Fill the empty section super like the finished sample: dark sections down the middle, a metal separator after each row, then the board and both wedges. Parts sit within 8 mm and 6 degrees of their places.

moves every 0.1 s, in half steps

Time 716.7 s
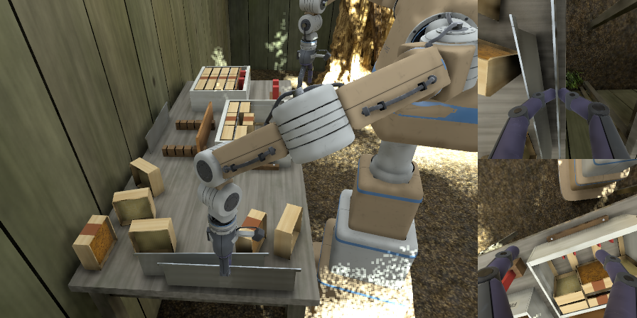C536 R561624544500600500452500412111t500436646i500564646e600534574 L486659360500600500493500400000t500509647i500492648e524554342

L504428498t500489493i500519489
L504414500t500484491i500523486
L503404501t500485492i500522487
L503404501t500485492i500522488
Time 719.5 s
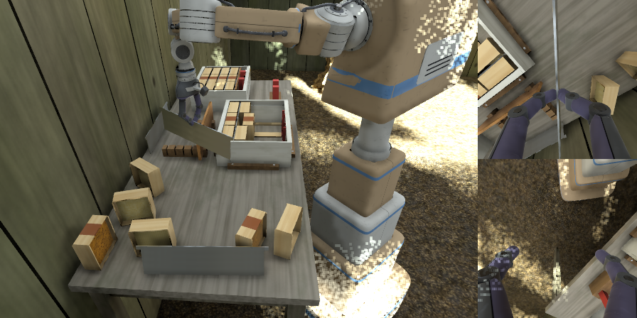C536 R623624587500600500410500456111t500436646i500564646e670533589 L456623478500600500437500422000t500507645i500494646e477537429

B508492468
B505495480
hold
hold
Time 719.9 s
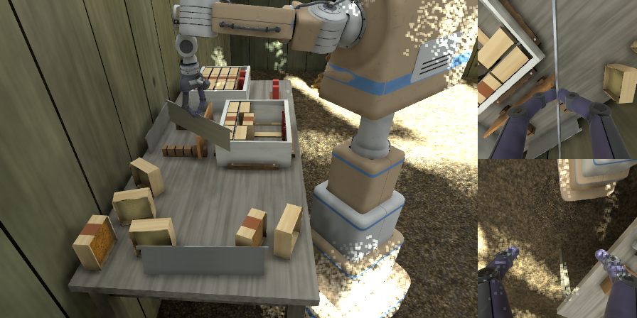C536 R629624588500600500408500460111t500436646i500564646e679533588 L457623488500600500433500425000t500507645i500494646e475537441

hold
hold
hold
hold
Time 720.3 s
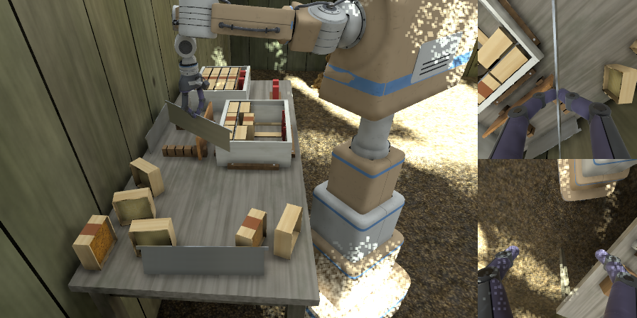C536 R629624588500600500408500460111t500436646i500564646e678534588 L456623488500600500433500425000t500507645i500494646e475537441

hold
hold
L521496514500510500500e501490515
L542494532500520500500e504482532
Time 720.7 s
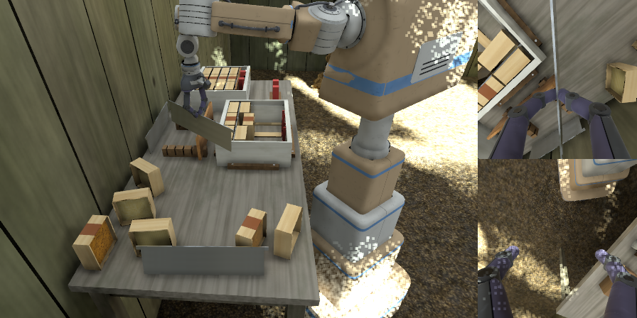C536 R629624588500600500408500460111t500436646i500564646e678533588 L459623490500600500430500429000t500507645i500494646e475536442

L559492545500526500500
L569494556501532497500
L572494556501534497500
L575494557499534498500
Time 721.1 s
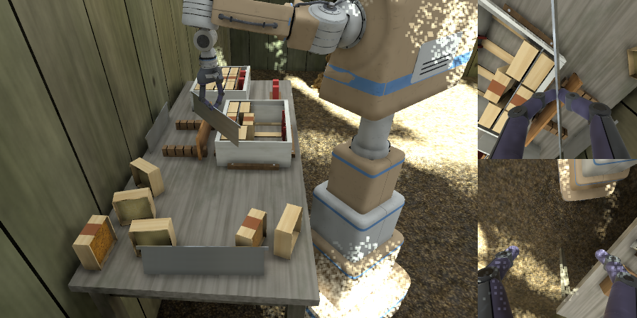C536 R629624588500600500408500460111t500436646i500564646e678534588 L473622502501600500415501447000t500507645i500494646e477534451

L574494556499534498500
L574494556501534497500
L572494556501534497500e523490567
L572494556501536497500e527490570
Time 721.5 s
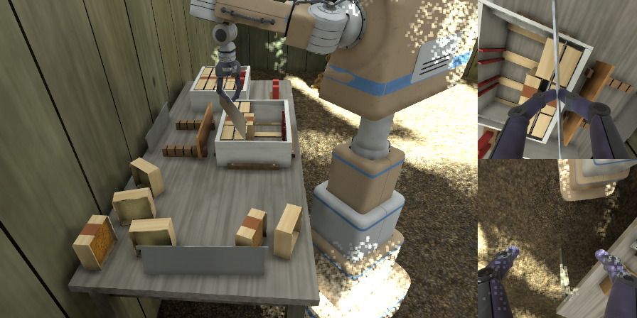C536 R629624588500600500408500460111t500436646i500564646e678534588 L488622514502600498405501470000t500507645i500494646e480532464

L572494556501534497500e531492570
L572494556501534497500
L572496556501534497500
L568494554502534499500
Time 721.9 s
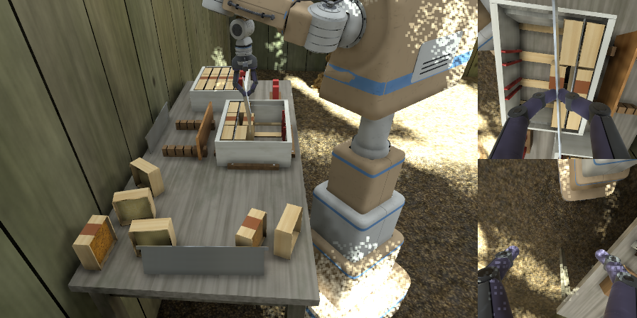C536 R629624588500600500408500460111t500436646i500564646e678533588 L503621527503600498400503495000t500507645i500494646e487531478

L558494544500528500500
L541496530500520500500
L521496514502510499500
hold
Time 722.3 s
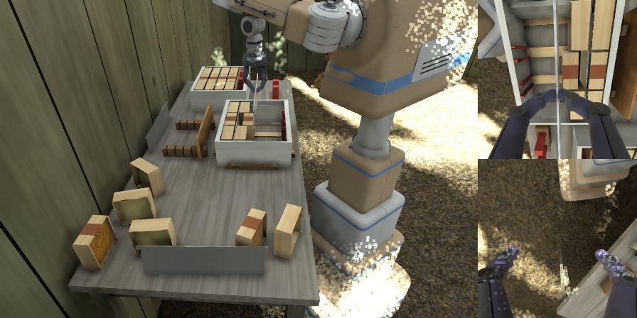C536 R629624588500600500408500460111t500436646i500564646e678533588 L511621533503600498400503508000t500507645i500494646e494531487

hold
hold
L501498497
hold
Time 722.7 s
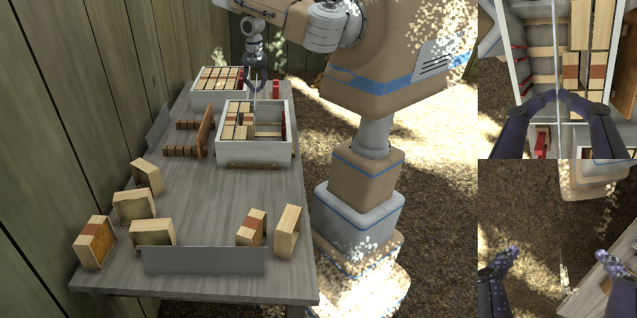C536 R629624588500600500408500460111t500436646i500564646e678533588 L511621533503600498400503508000t500507645i500494646e493531487

L500504496502500499500
L499514494508500498500
L499522494512500498500
L499522494512498498500
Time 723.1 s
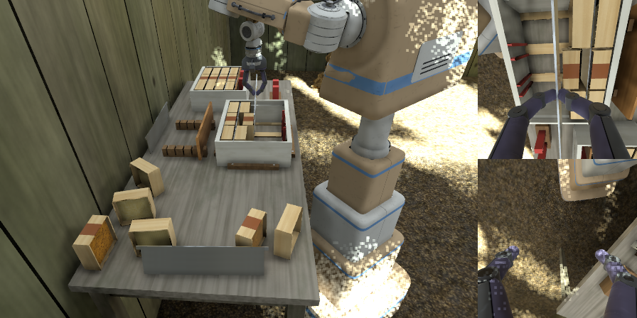C536 R629624588500600500408500460111t500436646i500564646e678533588 L511625533504600504400504508000t500507645i500494646e491533484

L499532494508500498500
L500554496
L499564494
L501554490
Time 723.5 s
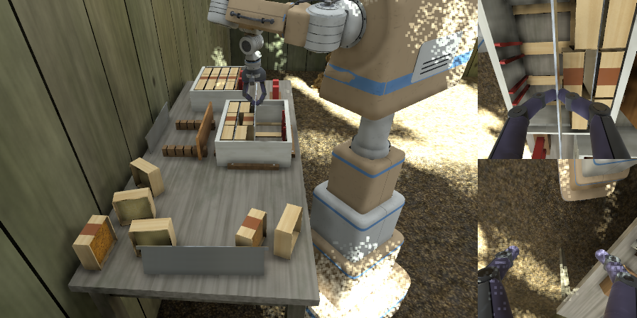C536 R629624588500600500408500460111t500436646i500564646e678533588 L510637532505600506400505508000t500507645i500494646e489540484

L501544493498500501500e510522515
L501540502492498502500e527520533
L502534508490498508500e533522544
L503526505494500519500
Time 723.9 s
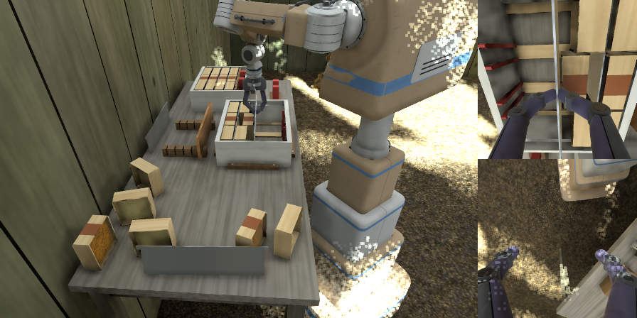C536 R629624588500600500408500460111t500436646i500564646e678534588 L510645533503600501400503507000t500507645i500494646e493545489

L503518501497500529500
L502516499499500532500
L502520499501500531500
L502528499501500527500
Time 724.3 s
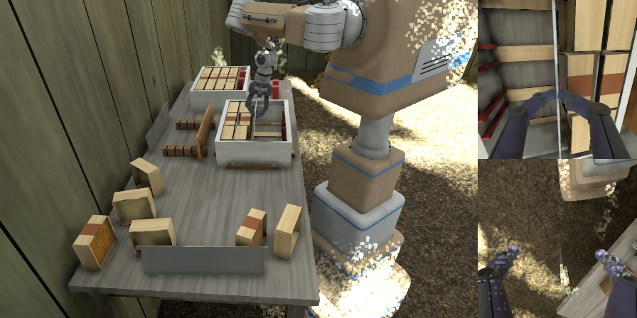C536 R629624588500600500408500460111t500436646i500564646e678533588 L510650533479598500403479507000t500507645i500494646e501548497

L502534499500500521500
L499534498500500513500
L499524498
L500510496501500502500
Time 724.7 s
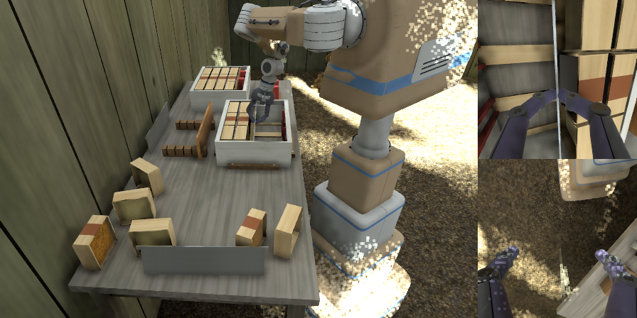C536 R629624588500600500408500460111t500436646i500564646e678533588 L510657534471596500405471507000t500507645i500494646e507554501

hold
hold
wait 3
L497500495
hold
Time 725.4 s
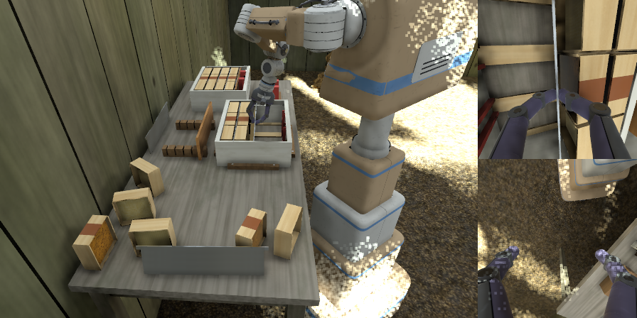C536 R629624588500600500408500460111t500436646i500564646e678533588 L510657534471596500405471507000t500507645i500494646e507554501

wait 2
Lt500492496i500511495
Lt500500501i500501500
Lt500502500i500498500
Lt500504500i500496500
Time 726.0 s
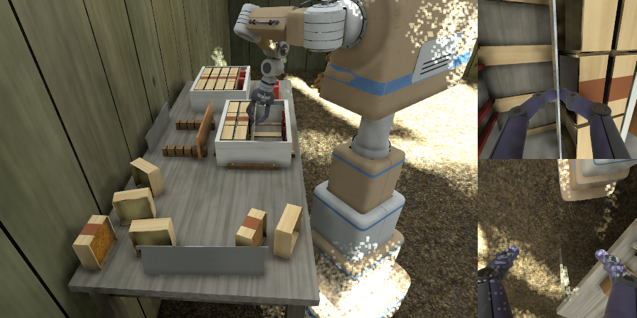C536 R629624588500600500408500460111t500436646i500564646e678533588 L510657533471596500405471507000t500510646i500493646e507554501

Lt500504499i500495500
hold
Li500497500
Li500498500
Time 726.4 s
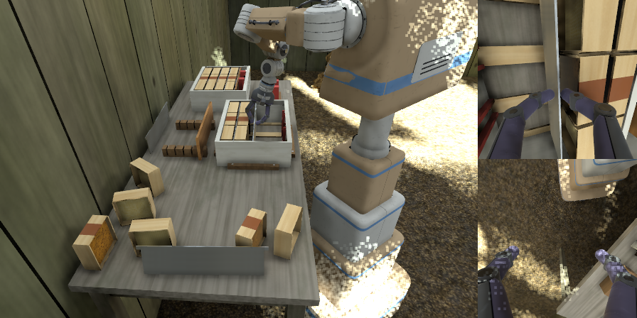C536 R629624588500600500408500460111t500436646i500564646e678533588 L510657533471596500405471507008t500513645i500488646e507554501

L503484496501500497500
L507460496499500494500t500501501
L507446496499500485500
L503444496496500472500i500499500
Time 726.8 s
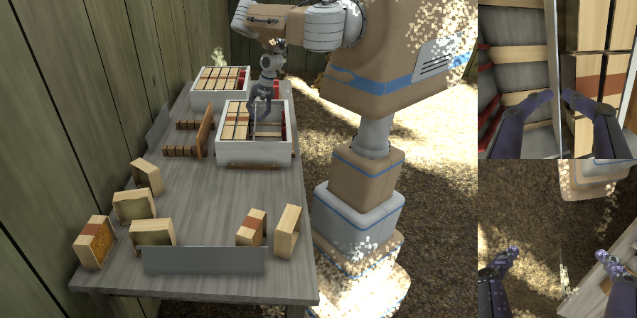C536 R629624588500600500408500460111t500436646i500564646e678533588 L511651533476597499403476507011t500514646i500487646e504550499

L498450496497500465500
L496456497498500467500
L498468496498500476500
L498482496498498488500
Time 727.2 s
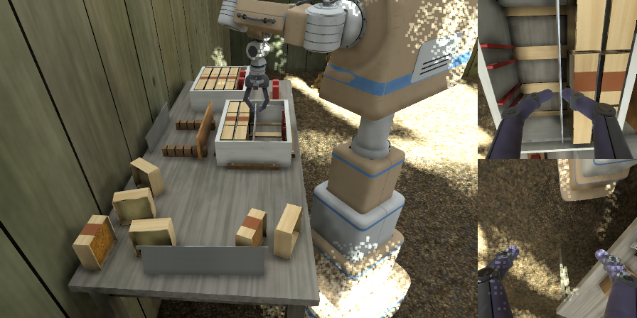C536 R629624588500600500408500460111t500436646i500564646e678533588 L511642533498600498400498508012t500514646i500486646e496544492

hold
L501498497500500500500
hold
hold
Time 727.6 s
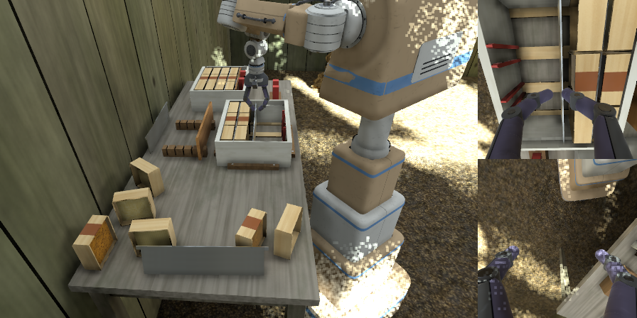C536 R629624588500600500408500460111t500436646i500564646e678533588 L511641533500600497400500507012t500514646i500486646e495544491

hold
hold
B498504500
B494513500
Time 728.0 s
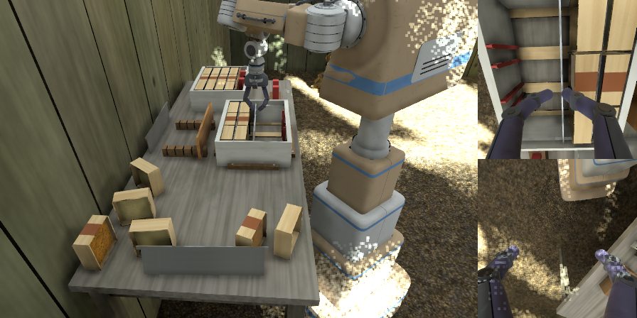C536 R629624588500600500408500460111t500436646i500564646e678533587 L511641533500600497400500507012t500514646i500486646e495544491

B489526500
B484536499
B481544499
B479547500
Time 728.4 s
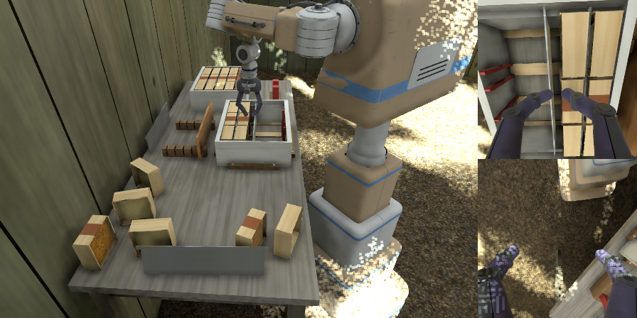C536 R620624574500600500408500460111t500436646i500564646e669533574 L502641520500600497400500507012t500514646i500486646e486544477

B480544500
B482539500
B487528500
B493516500
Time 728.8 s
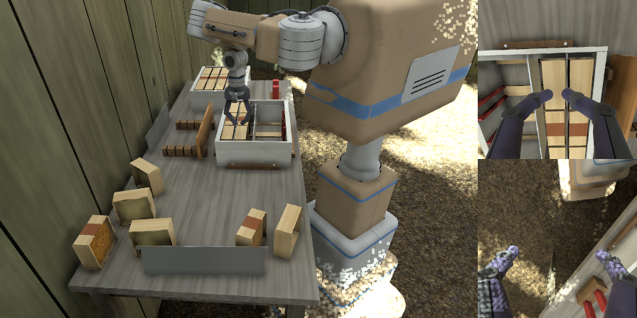C536 R610624559500600500408500460111t500436646i500564646e660533559 L492642504500600497400500508012t500514646i500486646e477544463

hold
hold
hold
hold
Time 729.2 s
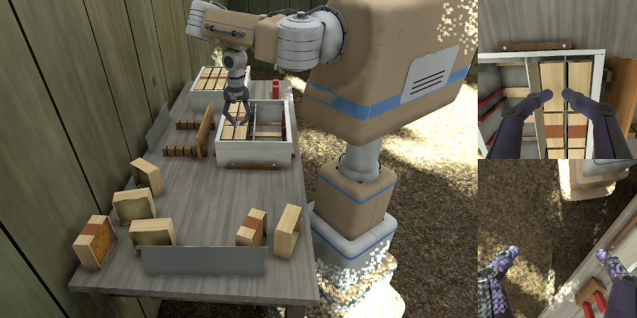C536 R610624559500600500408500460111t500436646i500564646e659534558 L492642504500600497400500508012t500514646i500486646e476544462

hold
hold
hold
hold
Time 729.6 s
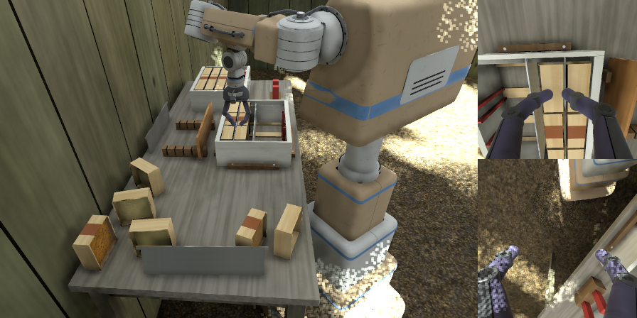C536 R610624558500600500408500460111t500436646i500564646e659533558 L492641503500600497400500507012t500514646i500486646e476544462

hold
hold
L480498477500498500500t500508500i500492501
L458498457500496500500t500520500i500480501
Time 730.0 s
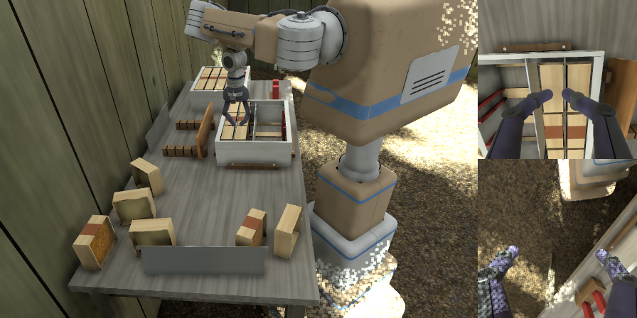C536 R610624558500600500408500460111t500436646i500564646e659533558 L491641502500600497400500507014t500516646i500485646e475544460

L439498438502494499500t500531499i500469500
L429496425502494499500t500537500i500462500
L425496420500494500500t500535500i500461499
L426498422500492500500
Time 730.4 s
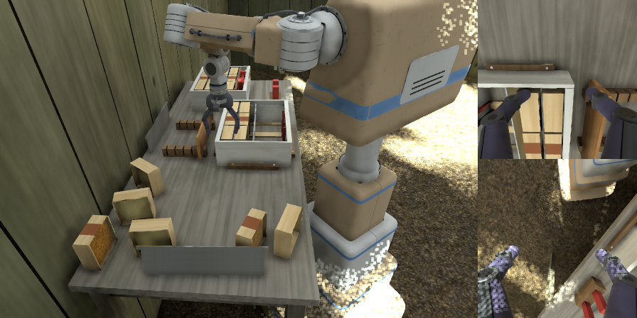C536 R610624558500600500408500460111t500436646i500564646e659533558 L476641487500600498400500503093t500556647i500446648e464543445

L424500423500492500500t500513499e465492423
L423498421501492502500
L426496422501494502500
L425498420500494500500
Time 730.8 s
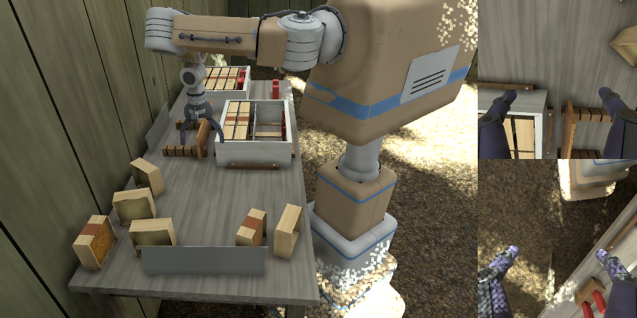C536 R610624558500600500408500460111t500436646i500564646e659533558 L460642471500600499400500497121t500569646i500432647e457542426

L424498423500492500500
L423498421501492502500e494514430
L427498424501494502500e495510437
L426496422500494500500
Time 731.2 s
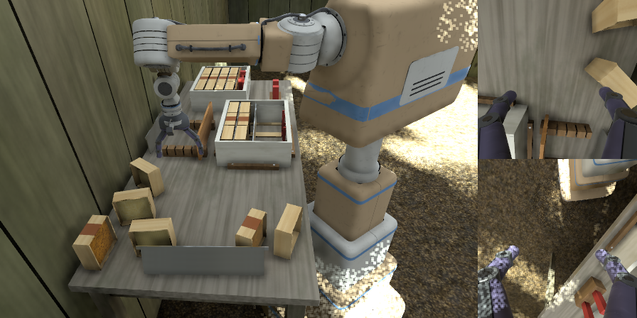C536 R610624558500600500408500460111t500436646i500564646e659534558 L445642457500600499400500492121t500569646i500432647e455544410

L424496423500492500500
L426498422499492503500
L425498420499492503500
L427498424501492502500
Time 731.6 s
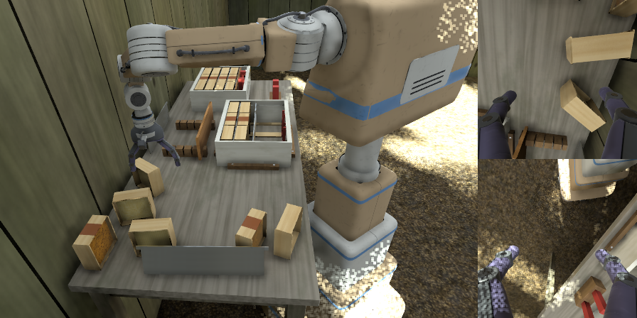C536 R610624558500600500408500460111t500436646i500564646e659533558 L426642438501600500401501486121t500569646i500432647e456545401

L427500424501492502500e500520496
L431504428499494503500e497524511
L451526447498496501500
L472542470
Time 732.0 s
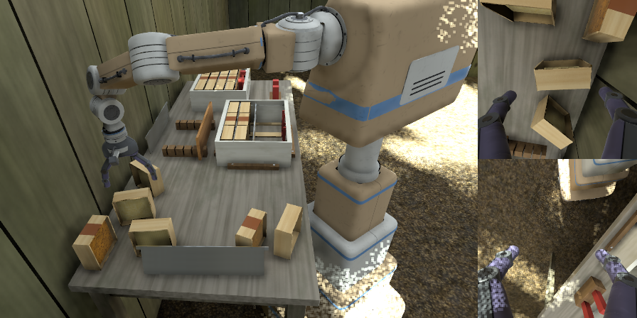C536 R610624558500600500408500460111t500436646i500564646e659534558 L413643424501600500402501482121t500569646i500432647e456549403

L491530487
hold
L504498498
hold
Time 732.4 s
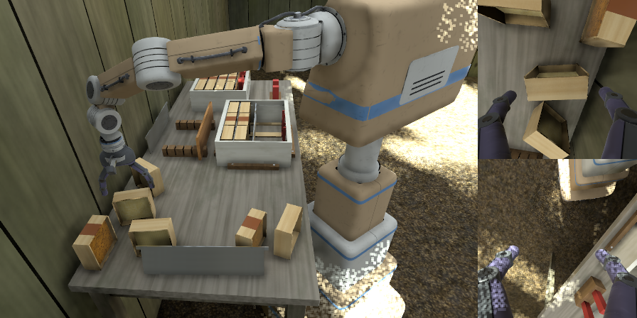C536 R610624558500600500408500460111t500436646i500564646e659534558 L410649422501600500402501482121t500569646i500432647e456552405

L503496501
hold
hold
hold
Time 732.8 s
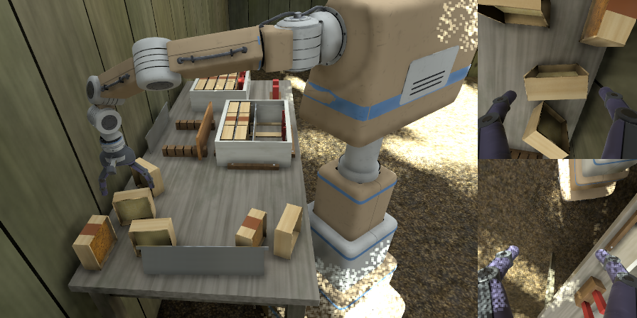C536 R610624558500600500408500460111t500436646i500564646e659534558 L410649422501600500402501482121t500569646i500432647e456552405

hold
hold
L505518502501498502500
L506538503
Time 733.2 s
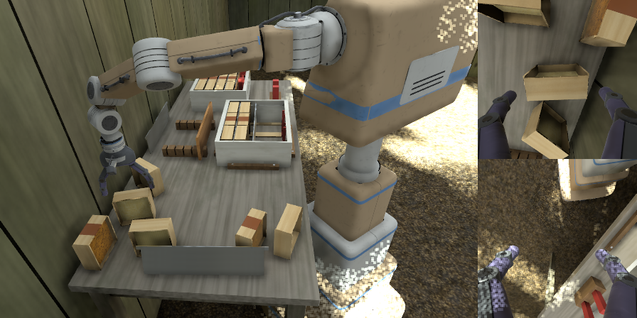C536 R610624558500600500408500460111t500436646i500564646e659533558 L410649422500600500402500482121t500569646i500432647e456553405

L506540503501498502500
L504530503
L504518498
hold
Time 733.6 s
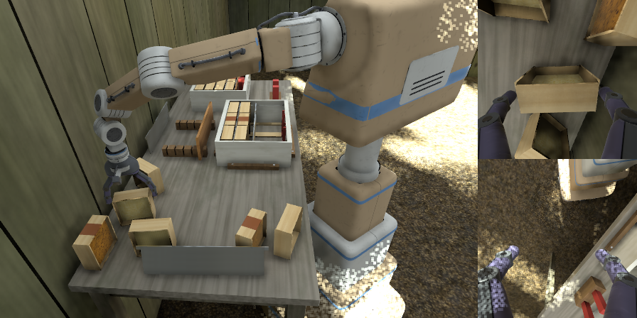C536 R610624558500600500408500460111t500436646i500564646e659534558 L410658423500600500402500480121t500569646i500432647e456558408

hold
Lt500493500i500506500
Lt500487500i500512500
Lt500488500i500512500
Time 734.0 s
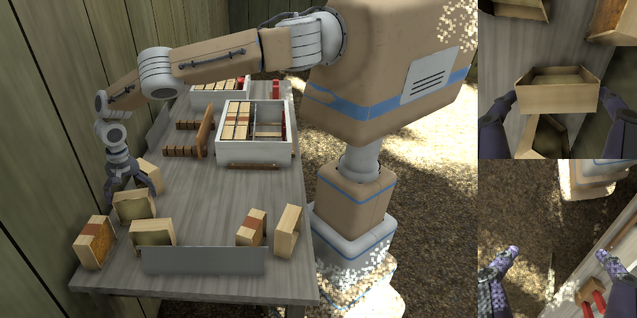C536 R610624558500600500408500460111t500436646i500564646e659534558 L410658423500600500402500480114t500565646i500435647e456558408

Lt500492500i500510500
Lt500503501i500505501
Lt500498502i500513502
Lt500490502i500521502
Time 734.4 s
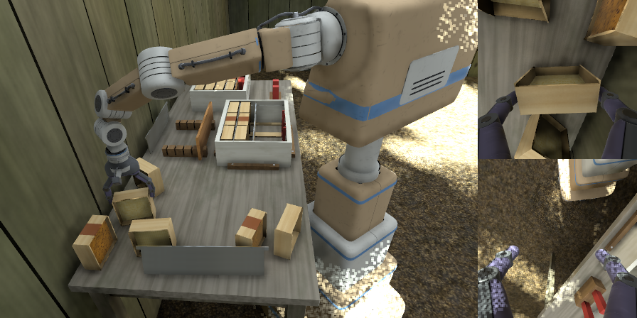C536 R610624558500600500408500460111t500436646i500564646e659534558 L410658423500600500402500480105t500563647i500441647e456558408

Lt500486502
L504492500t500482501i500522501
L504468500t500483501
L504438500
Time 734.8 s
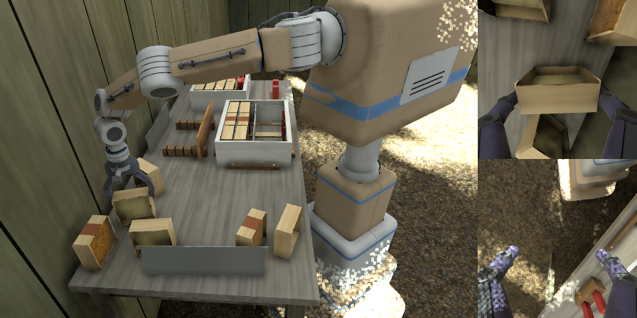C536 R610624558500600500408500460111t500436646i500564646e659534558 L411656423500600500402500481103t500561647i500442647e456556406

L504410498t500486501i500523500
L504394498
L506386499
L511388503500498500500
